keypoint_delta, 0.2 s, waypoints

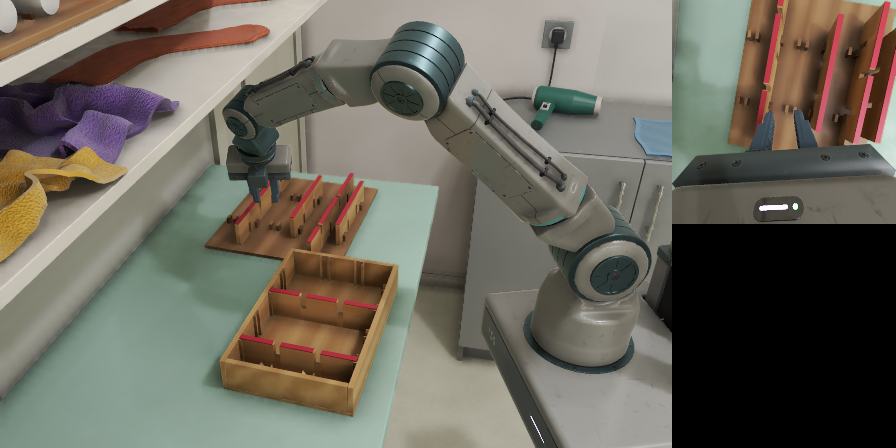R -143 608 1091, 2 92 40, 100 -1 -3, 26. Base. Camera 1561, -1 53 85, 100 1 0

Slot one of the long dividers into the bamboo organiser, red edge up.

R485502543513498507512499494
